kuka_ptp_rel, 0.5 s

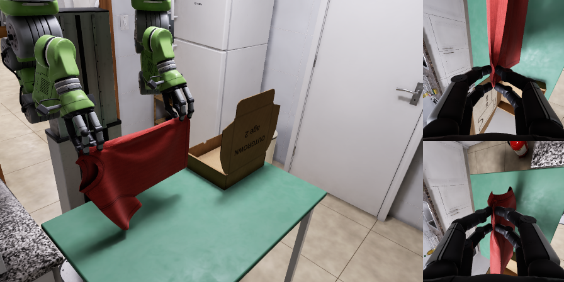R joints 3 -62 73 131 123 146 -61, 343 -207 318, 51 -1 -86, -86 0 -51, 0, tips 18 -7 146, 18 9 146, -18 9 146, -18 -8 147. L joints -31 -61 78 123 45 -150 82, 343 117 318, 50 0 -86, -86 -1 -50, 2, tips 19 9 146, 18 -9 147, -18 -8 147, -18 9 147. Torso joints 827. Base. Camera 1029 -533 747, -57 67 -48, 73 68 7

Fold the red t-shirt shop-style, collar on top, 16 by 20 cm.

R: PTP_REL {A1 0.04, A2 1.95, A3 -0.98, A4 -1.82, A5 0.59, A6 -0.70, A7 0.52}
R: GRIP(0.0)
L: PTP_REL {A1 1.04, A2 2.42, A3 -2.44, A4 -0.56, A5 -0.83, A6 1.74, A7 -1.94}
L: GRIP(0.0)
